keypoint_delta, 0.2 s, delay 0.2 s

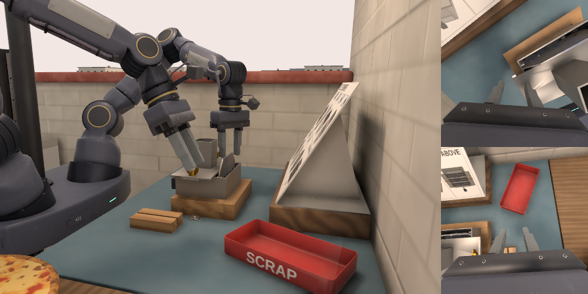R -52 149 612, 45 88 -13, -29 0 -96, 36. L 28 198 922, 0 100 0, -79 0 -61, 44. Camera 1154, 0 20 98, 100 -1 0

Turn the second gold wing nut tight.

R500500499 L469500497497500496504500502
